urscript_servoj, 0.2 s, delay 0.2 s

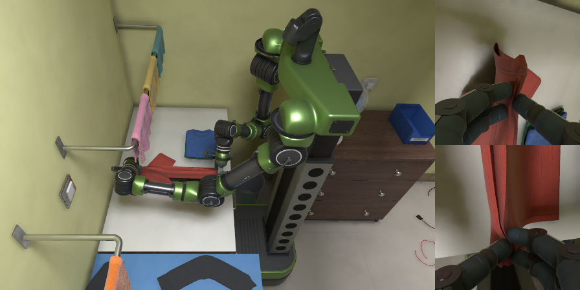R joints -46 -11 140 20 -101 142, 279 2 941, 8 -13 -99, 0 -99 13, 0, tips 0 -4 145, 12 9 146, -12 9 147. L joints -3 33 67 73 -90 101, 659 5 940, 0 -56 -83, 0 -83 56, 0, tips 0 13 145, 12 -4 147, -12 -5 146. Torso joints 619. Base. Camera 355 887 2075, -5 -68 -73, -100 2 5
servoj([-0.7965, -0.1974, 2.4452, 0.3412, -1.7623, 2.4804]) # right
rq_move(255) # right
set_thumb([0.000, -0.004, 0.145]) # right
set_index([0.012, 0.009, 0.146]) # right
set_middle([-0.012, 0.009, 0.147]) # right
servoj([-0.0575, 0.5705, 1.1736, 1.2816, -1.5631, 1.7551]) # left
rq_move(254) # left
set_thumb([0.000, 0.013, 0.145]) # left
set_index([0.012, -0.004, 0.147]) # left
set_middle([-0.012, -0.005, 0.146]) # left
set_torso([0.619])
set_base([0.000, 0.000, 0.0000])

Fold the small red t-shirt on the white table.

servoj([-0.8002, -0.1943, 2.4544, 0.3311, -1.7757, 2.4820]) # right
set_thumb([0.000, 0.027, 0.123]) # right
set_index([0.012, -0.016, 0.133]) # right
set_middle([-0.012, -0.019, 0.132]) # right
servoj([-0.0565, 0.5701, 1.1716, 1.3042, -1.5591, 1.7530]) # left
set_thumb([0.000, -0.019, 0.125]) # left
set_index([0.012, 0.024, 0.131]) # left
set_middle([-0.012, 0.018, 0.132]) # left
